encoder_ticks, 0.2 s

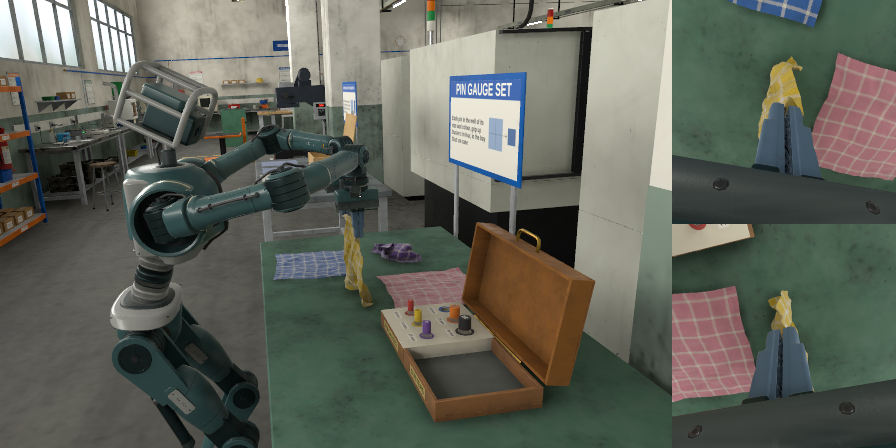R joints 106 26 -94 81 -77 94 -37, 519 -111 239, 2 1 -100, -100 -3 -2, 1. L joints 116 26 -110 82 -67 86 -38, 519 127 239, 2 1 -100, 100 1 2, 2. Torso joints 366. Base. Camera 286 -1464 634, 12 96 -26, 99 -14 -5
3250,2341,976,2965,1170,3116,1626,1,3363,2341,801,2976,1282,3024,1615,2,366,0,0,2048

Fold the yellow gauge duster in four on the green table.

3238,2371,969,3040,1154,3089,1668,0,3358,2366,793,3046,1260,2991,1656,0,366,0,0,2048
